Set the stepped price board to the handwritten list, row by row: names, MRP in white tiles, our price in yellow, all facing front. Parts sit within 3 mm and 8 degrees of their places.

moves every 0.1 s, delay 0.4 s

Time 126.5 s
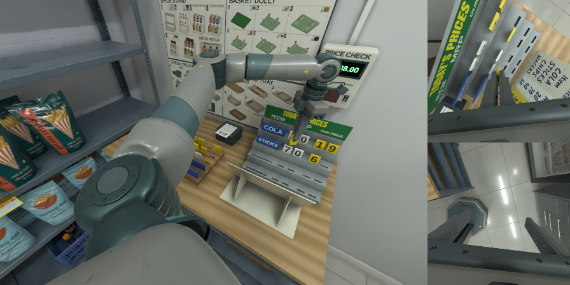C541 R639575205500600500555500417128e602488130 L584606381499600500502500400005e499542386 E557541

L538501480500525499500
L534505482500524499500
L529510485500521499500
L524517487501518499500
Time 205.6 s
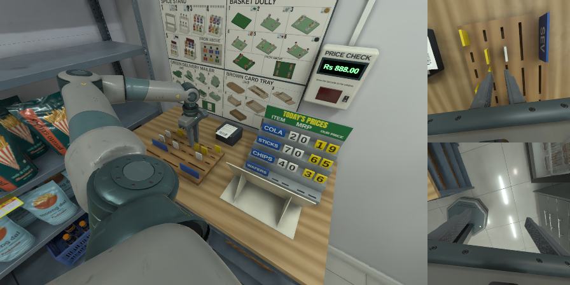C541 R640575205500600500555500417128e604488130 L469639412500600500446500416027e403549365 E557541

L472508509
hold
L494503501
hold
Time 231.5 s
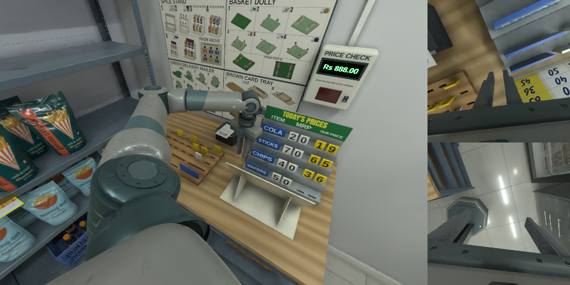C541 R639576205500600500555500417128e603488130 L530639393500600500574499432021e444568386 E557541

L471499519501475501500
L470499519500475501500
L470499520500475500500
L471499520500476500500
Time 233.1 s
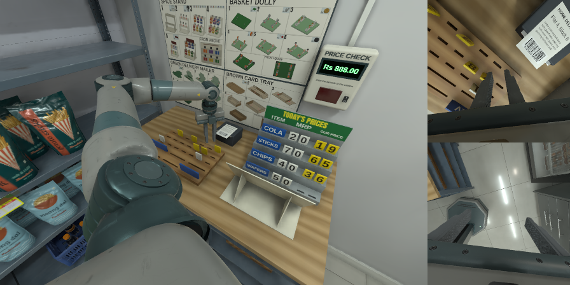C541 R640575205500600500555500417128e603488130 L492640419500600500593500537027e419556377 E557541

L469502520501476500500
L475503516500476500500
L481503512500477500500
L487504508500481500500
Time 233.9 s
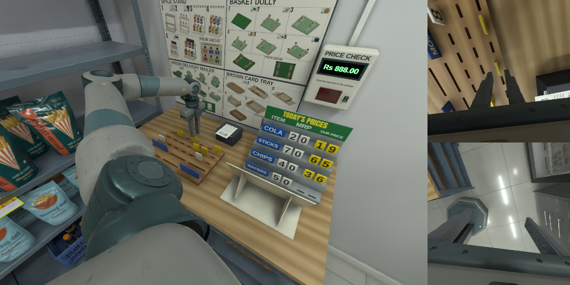C541 R640575205500600500555500417128e604488130 L473642433500600500561500579027e415553374 E557541

hold
hold
hold
L501498498
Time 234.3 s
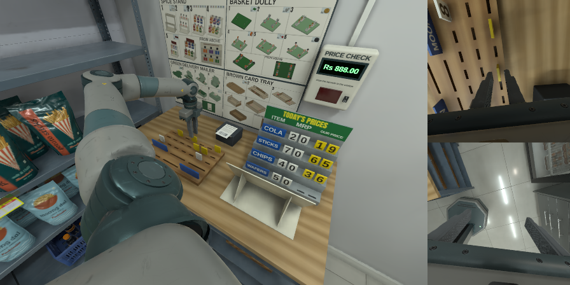C541 R640575205500600500555500417128e604488130 L471643434500600500553500585027e415553374 E557541

hold
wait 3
L500506499
L500514498
L500520498
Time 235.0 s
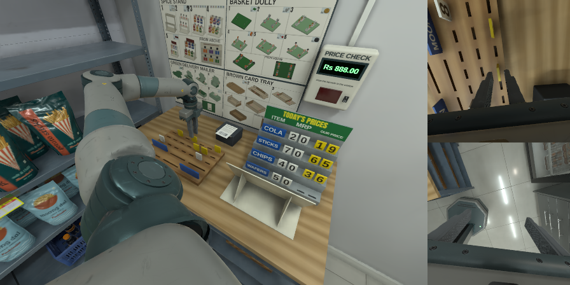C541 R640575205500600500555500417128e604488130 L471643434500600500554500584027e415553374 E557541

L500520499500500501500
L500513499
hold
L499501498500500500500
L499499498500500500473
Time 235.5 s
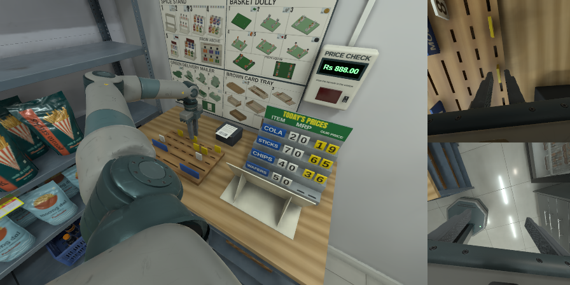C541 R640575205500600500555500417128e604488130 L472648434500600500554500584027e416554375 E557541

hold
hold
L500499499
L500497499
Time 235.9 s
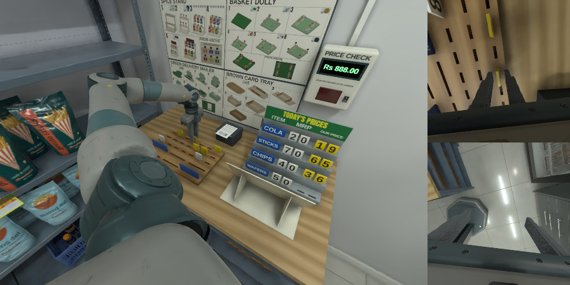C541 R640575205500600500555500417128e604488130 L472651434500600500554500584027e417555375 E557541

L500490499
L500480499
L503467497
L506458494500501500500e494495497
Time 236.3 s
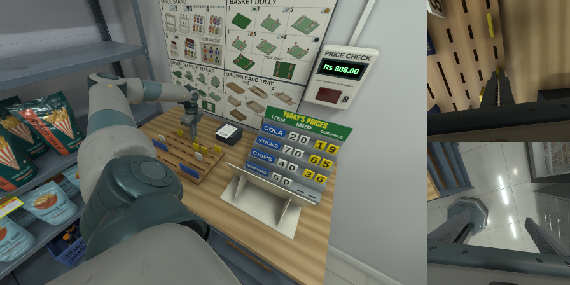C541 R640575205500600500555500417128e604488130 L471651434499600500554501584005e417555375 E557541

L511460491500506500500e496497498
L515468488500513500500e499500500
L519478485500519500500e502501502
L523484482500523500500e505503504
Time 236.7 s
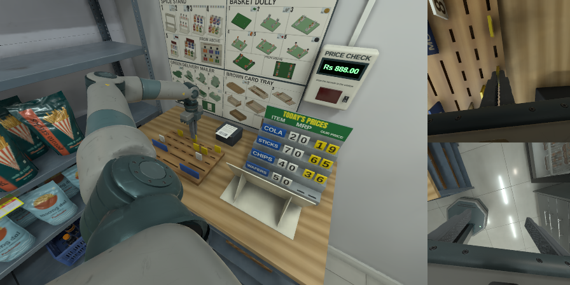C541 R640575205500600500555500417128e604488130 L472644433500600500554500584005e415553374 E557541

L528488479499525500500
L532490476499525500500
L535492474500525499500
L536494473500525499500
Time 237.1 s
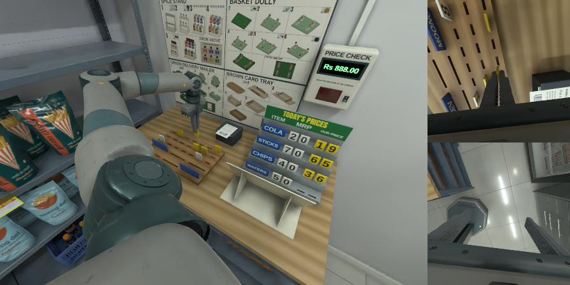C541 R640575205500600500555500417128e604488130 L477634430499600500565500576005e415553374 E557541

L535496473500525499500
L534497474500525500500
L533497475500525500500
L534497475499526500500
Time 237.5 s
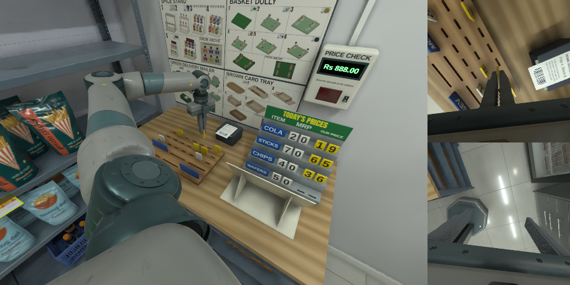C541 R640575205500600500555500417128e603488130 L487631423500600500584500554005e418554376 E557541

L534497475499526500500
L533497475499526500500
L533497475500525500500
L533497475500525500500
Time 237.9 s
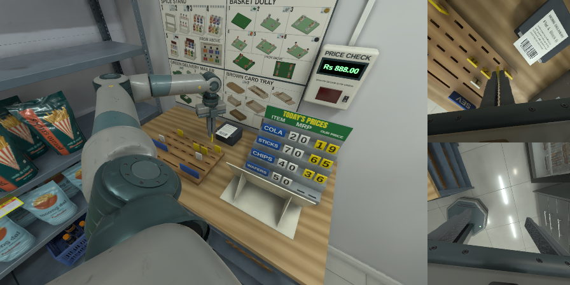C541 R640575205500600500555500417128e603488130 L499631415500600500596500529005e423557379 E557541

L533497475500525499500e526508510
L533498475500526499500
L533497475500526499500
L533497475500526500500
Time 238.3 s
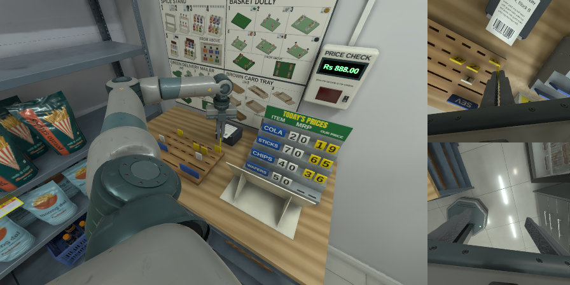C541 R640575205500600500555500417128e603488130 L510630407499600500600501500005e430561382 E557541

L533497475500525500500
L533498476500525500500
L533498476500525500500
L533498475500526500500
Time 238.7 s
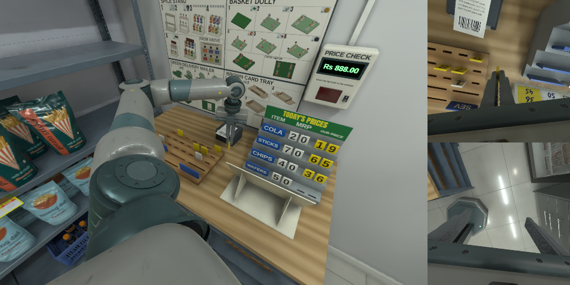C541 R639575205500600500555500417128e603488130 L521629400500600500596500471005e438563385 E557541

L533497475500526500500
L533497475500526499500
L533497476500525500500
L533498476500525500500
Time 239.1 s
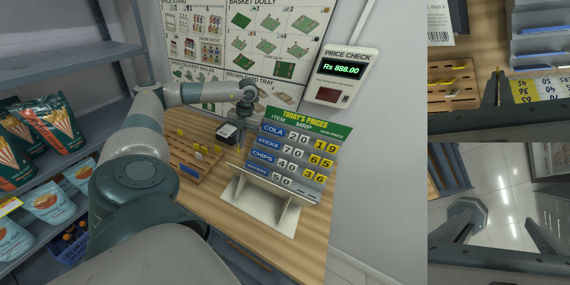C541 R639575205500600500555500417128e603488130 L532629392500600500584500445005e449567387 E557541

L533498475500525500500
L533498475500525500500
L533497475500526499500e539504500
L533497475499526499500e540503499
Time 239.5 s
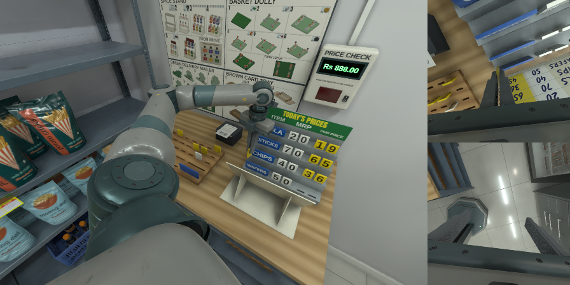C541 R639575205500600500555500417128e603488130 L543628385500600500564500423005e460570389 E557541

L532497475500526499500e539502498
L532497476500525500500e540503497
L532497476500525500500e540503496
L533498476500525500500e540502495
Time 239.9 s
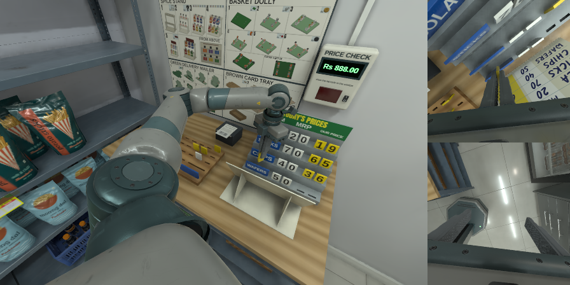C541 R639575205500600500555500417128e603488130 L554628377500600500540500408005e472572389 E557541

L534498475500525499500e541503493
L535498474500525499500
L535500474500525499500
L535502474500525500500
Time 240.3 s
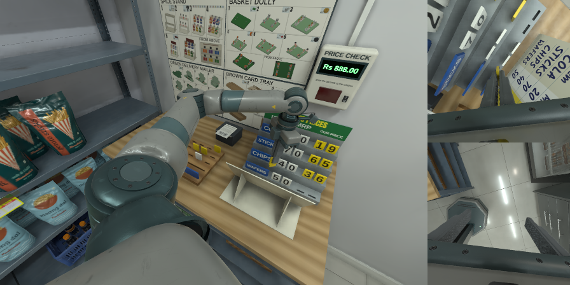C541 R639575205500600500555500417128e603488130 L565628369499600500512500401005e485573388 E557541

L532504476500525500500
L529506478500525500500
L524509482500525499500
L520513484500523499500
